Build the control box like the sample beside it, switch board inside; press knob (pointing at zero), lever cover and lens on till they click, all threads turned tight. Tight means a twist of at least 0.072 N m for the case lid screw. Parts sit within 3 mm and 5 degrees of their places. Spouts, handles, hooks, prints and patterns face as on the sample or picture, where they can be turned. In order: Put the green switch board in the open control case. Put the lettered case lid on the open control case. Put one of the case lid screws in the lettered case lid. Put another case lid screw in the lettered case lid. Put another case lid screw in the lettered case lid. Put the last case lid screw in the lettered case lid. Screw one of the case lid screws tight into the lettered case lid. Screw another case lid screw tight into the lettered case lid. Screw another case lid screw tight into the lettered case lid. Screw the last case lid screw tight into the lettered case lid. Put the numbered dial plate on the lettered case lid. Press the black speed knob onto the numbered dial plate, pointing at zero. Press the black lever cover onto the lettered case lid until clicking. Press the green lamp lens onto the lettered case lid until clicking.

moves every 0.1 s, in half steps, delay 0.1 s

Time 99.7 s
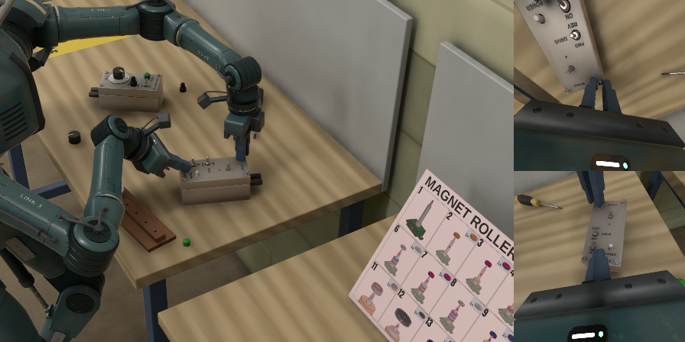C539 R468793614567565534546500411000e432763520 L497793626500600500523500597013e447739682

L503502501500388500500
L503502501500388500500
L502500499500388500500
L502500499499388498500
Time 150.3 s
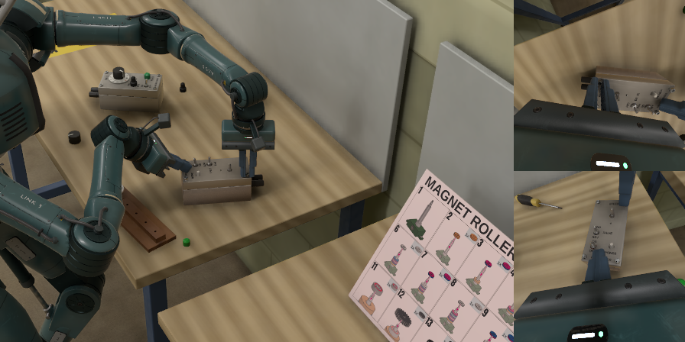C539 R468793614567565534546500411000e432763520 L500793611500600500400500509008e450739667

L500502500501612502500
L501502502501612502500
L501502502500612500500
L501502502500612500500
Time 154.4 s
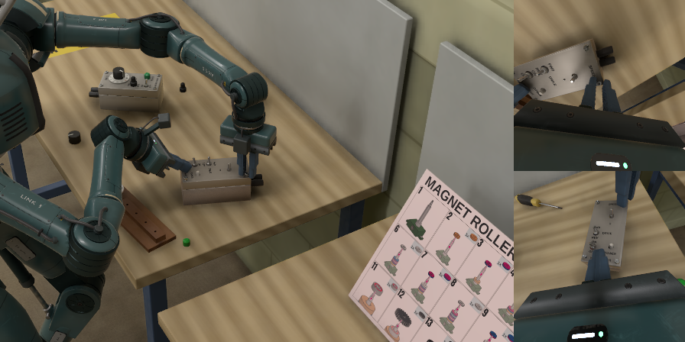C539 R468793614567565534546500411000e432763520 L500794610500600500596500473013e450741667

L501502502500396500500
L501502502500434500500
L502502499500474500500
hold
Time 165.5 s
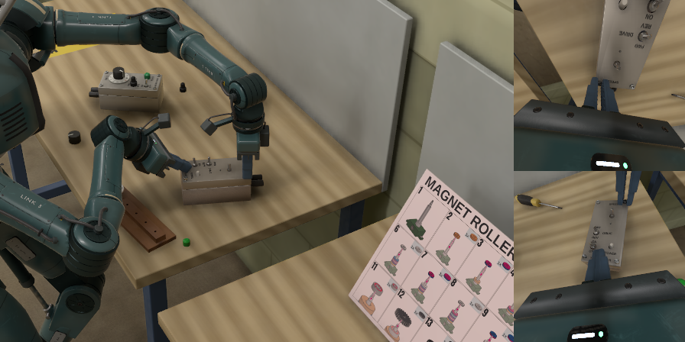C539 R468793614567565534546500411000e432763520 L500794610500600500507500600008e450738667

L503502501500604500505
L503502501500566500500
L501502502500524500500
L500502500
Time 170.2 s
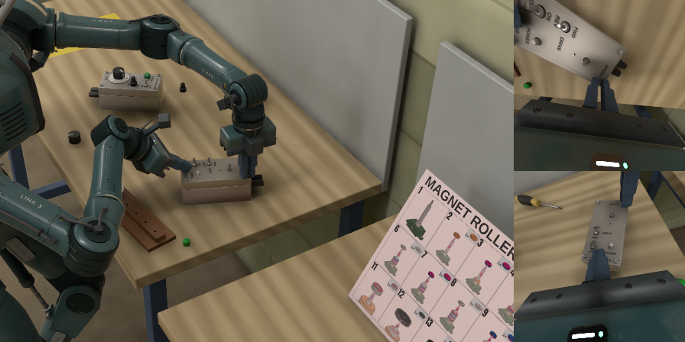C539 R468793614567565534546500411000e432763520 L500794610500600500591500542008e450742666

L501502502500590500500
L501502502500606500500
L503500501500608500500
L503500501500610500500
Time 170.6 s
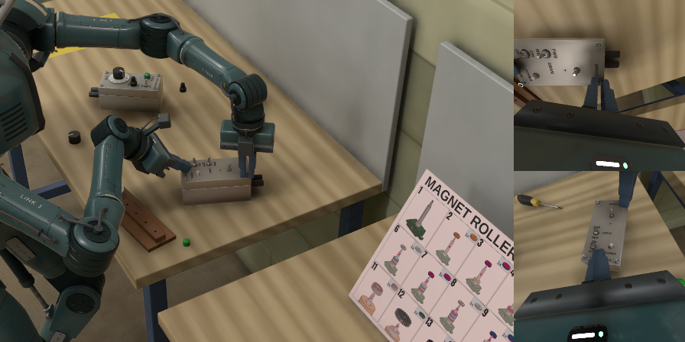C539 R468793614567565534546500411000e432763520 L500794610500600500598500481008e450741667

L503500501500610500500
L503500501500610500500
L503500501500610500500
L503500501500608500500
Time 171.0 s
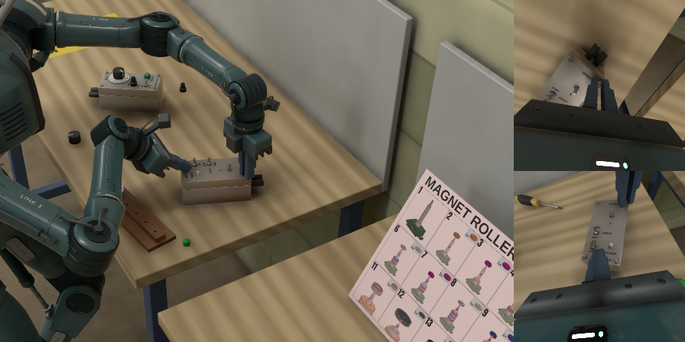C539 R468793614567565534546500411000e432763520 L500794610500600500553500415008e450740667

L503502501500610500500
L502502499500610500500
L502502499500610500500
L502502499500610500500
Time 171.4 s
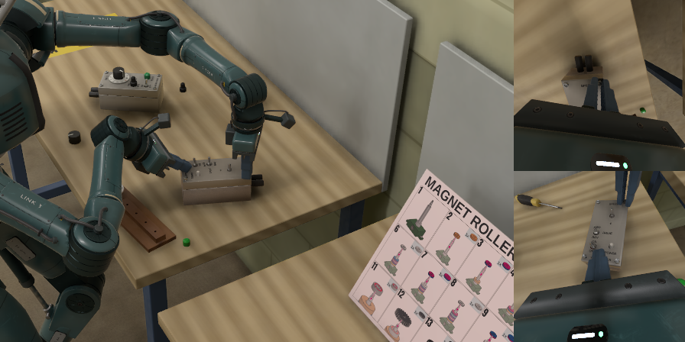C539 R468793614567565534546500411000e432763520 L500794610500600500465500406008e450739667

L502502499500610500500
L502502499500608500500
L502502499500608500500
L502502499500610500500
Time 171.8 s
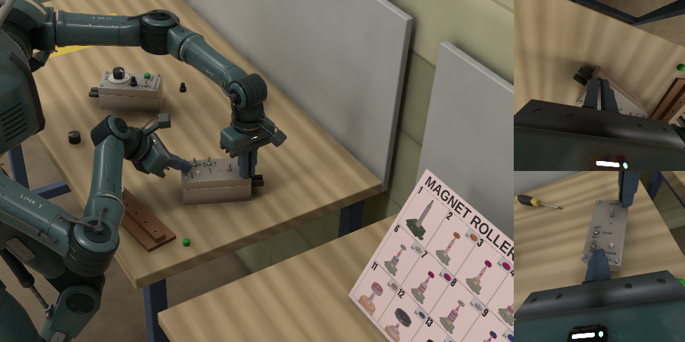C539 R468793614567565534546500411000e432763520 L500794610500600500408500460008e450739667

L502502499500610500500
L502502499500610500500
L500502500500610500500
L500502500500610500500
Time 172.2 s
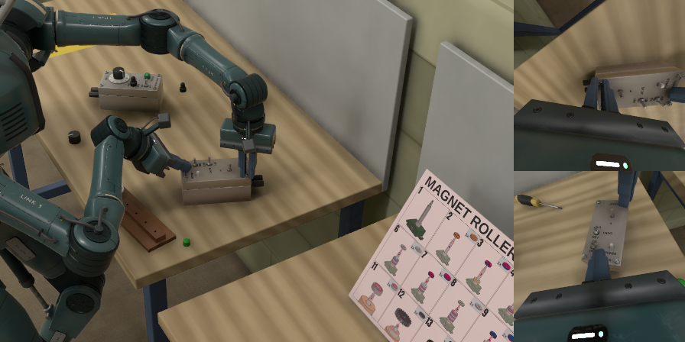C539 R468793614567565534546500411000e432763520 L500794610500600500405500530008e450738667

L501502502500610500500
L501502502500610500500
L501502502500610500500
L501502502501610502500
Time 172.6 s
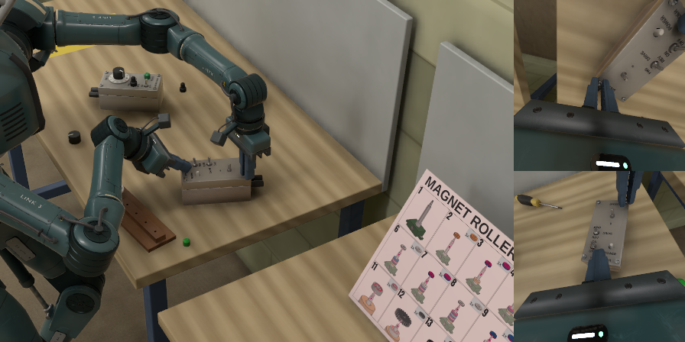C539 R468793614567565535546500411000e432763520 L500794610500600500465501594008e450738667

L501502502501604502500
L501502502500570500500
L501502502500532500500
hold
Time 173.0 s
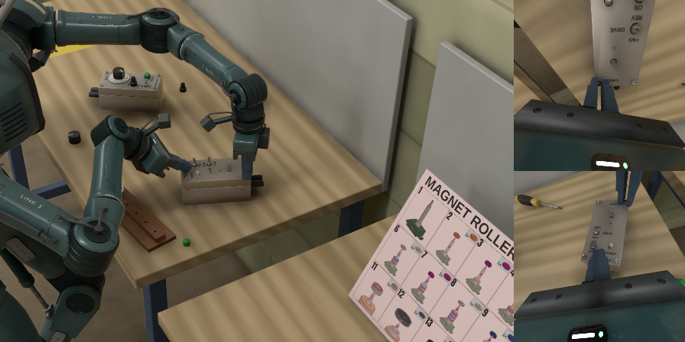C539 R468793614567565535546500411000e432763520 L500794610500600499516500599008e450738667

hold
L503502501500500500510
L503502501500500500507
hold
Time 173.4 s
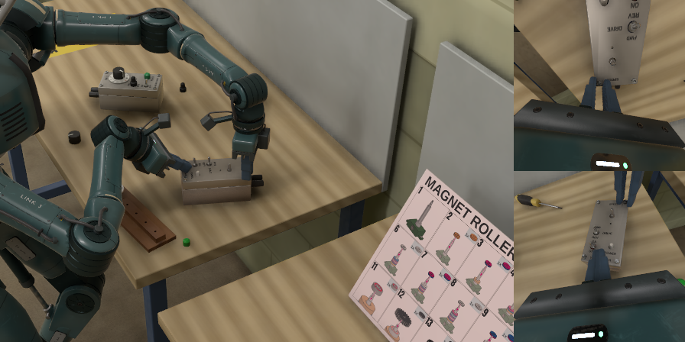C539 R468793614567565534546500411000e432763520 L500794610500600500518500598017e450738667

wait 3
R499512498 L500500500
R499508498 L500498500
R501496497 L502496499
R501484497497500502500 L502492499
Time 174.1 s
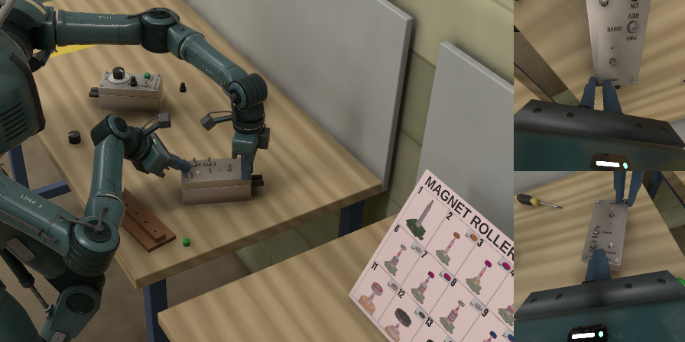C539 R468793614567566534546500411000e433762521 L500794610500600500518500598015e450738667

R502472499494496501500 L500492500
R498470501489492501500 L500492500
R500476500484488500500 L500494500
R501482502479482500516e515458506 L500496500500494500500
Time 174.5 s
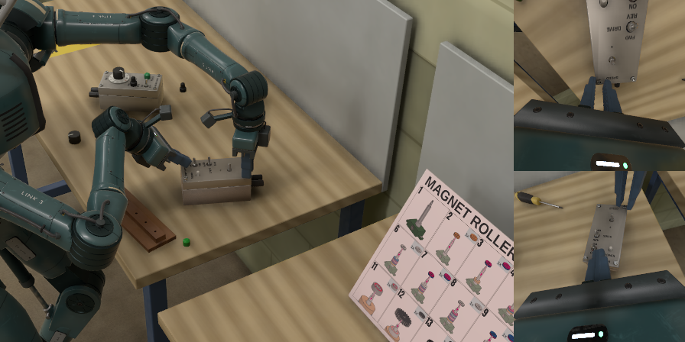C539 R468788614565569532549495413000e435757522 L500792610500600500518500598015e450737667

R501486502475478500500 L500498500500458500500
R498488501473474501500 L501500502502418499500
R498494501473474501500 L500502500500400500500
R500494500473474501500 L500502500500398500500
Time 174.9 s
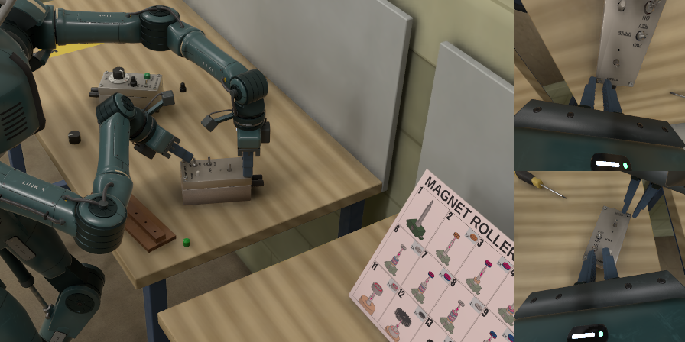C539 R468785614560574530561482423016e437750523 L500792610500600500487500599015e450736667

R499494503474472503500 L500500500500398500500
R498496505474470503500 L500500500500398500500
R497498506476470502500 L500500500500398500500
R498500508476472502500 L500500500500404500485
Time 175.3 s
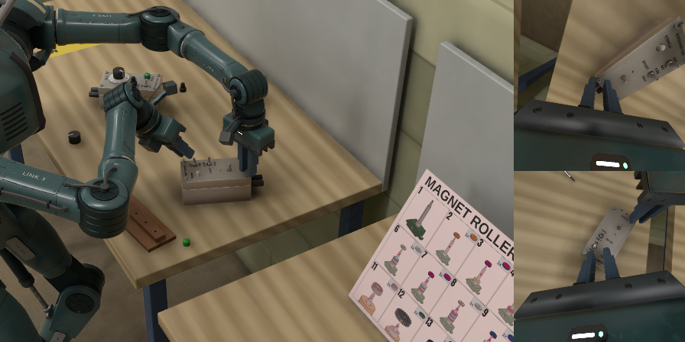C539 R468784615553580527576469442016e439743525 L500792610500600500422500563015e450737667

R496502509477472504500 L500498500497440502500
R496500509477470504500 L500496500490478503500
R496500509479468503500 L500492500481496504500
R497500511479468503500 L498488501475500505500
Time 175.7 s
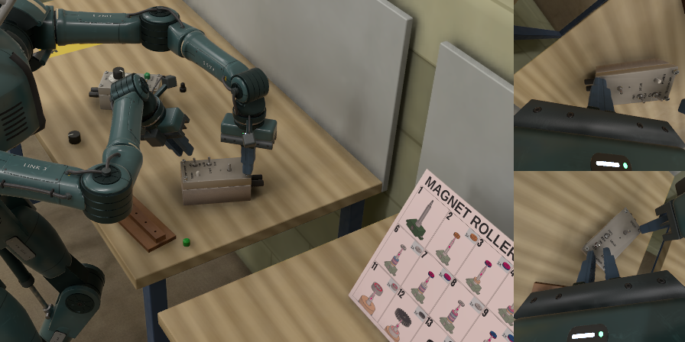C539 R467784617545586522588462470016e441737530 L500791610499600495402500522000e450738670

R496502509480470504500 L499484503467500507500
R496500509480470504500 L500482504464500509500
R498500508481468506500 L498482508464500509500
R498500508482466505500 L496482509464502509500
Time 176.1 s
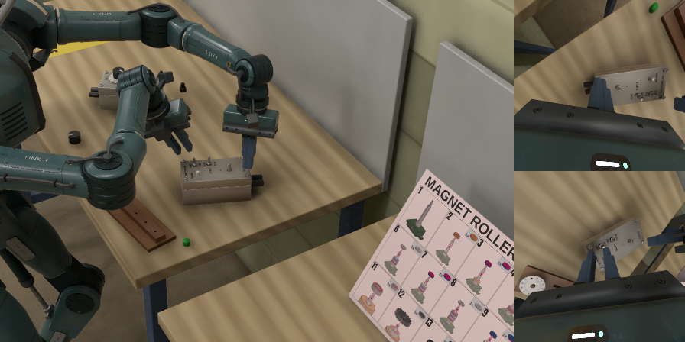C539 R466784619538591518593462497016e441734534 L500787611494596471402500521000e448741679

R498500508482466505500 L495486512462500510500
R498502508482468505500 L494488515461500508500
R497504506483468507500 L495492516461500508500
R497506504483466507500 L495496516462500510500
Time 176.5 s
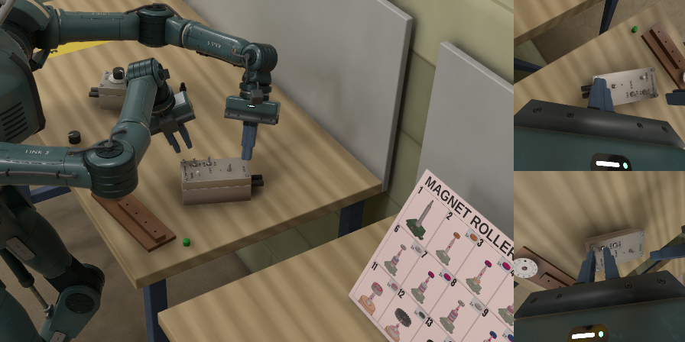C539 R466784620530594515592467521016e442732538 L499784613488585449402500522000e445746686

R500508500486466508500 L495504512464500509500
R502510499486466508500 L498512508465500508500
R500510500486464508500 L497518504470500508500
R498510501488464507500 L498520501476500506500
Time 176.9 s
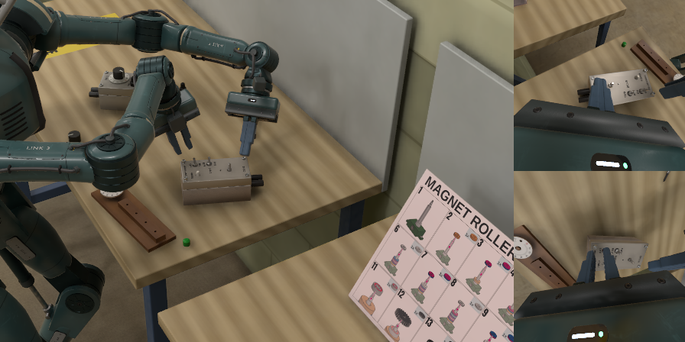C539 R466786621521597510583477550016e442731542 L498785616483565426402500522000e440755691

R500510500489466509500 L500516500484500504500
R500510500490466510500 L500512500492500502500
R500508500490464510500 L500506500
R500508500490464510500
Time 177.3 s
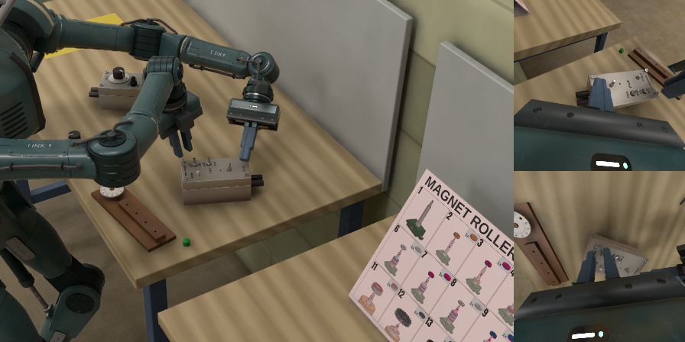C539 R466788621512599506568488572016e442732545 L498789616482556419402499522000e439759691

R500510500491464509500
R500510500491466509500
R500508500493470508500
R500506500496476509500
